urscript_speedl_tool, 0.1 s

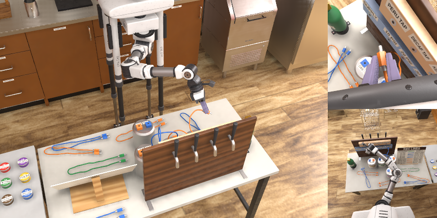R 231 1288 1276, 41 85 -34, -10 -33 -94, 17. Base. Camera 2450, 1 71 71, 100 -1 0

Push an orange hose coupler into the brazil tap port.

speedl(in_tool([-0.126, 0.247, -0.057, -0.15, 0.03, 1.15]), a=5)
rq_move(254)
set_base([0.000, 0.000, 0.00])
